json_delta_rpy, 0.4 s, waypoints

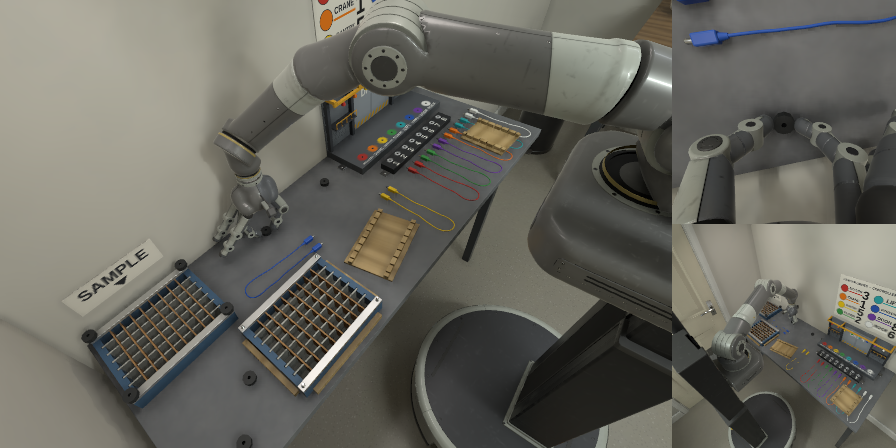R 731 233 826, 1 3 -100, 35 94 3, 25, tips 0 -25 176, 30 124 157, 0 23 179, -30 122 160. Base. Camera 165 565 1556, 43 -47 -77, -79 -61 -7

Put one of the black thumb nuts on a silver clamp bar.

{"arm": {"position": {"x": 0.0, "y": 0.1, "z": 1.3}, "grip": 0.05, "thumb": {"thumb_x": 0.0, "thumb_y": 11.4, "thumb_z": -4.1}, "index": {"index_x": 0.0, "index_y": -10.3, "index_z": 8.0}, "middle": {"middle_x": 0.0, "middle_y": -18.2, "middle_z": -7.1}, "ring": {"ring_x": 0.0, "ring_y": -9.5, "ring_z": 7.4}}, "base": {"forward": -0.1, "left": 0.0, "turn_left": 0.0}}
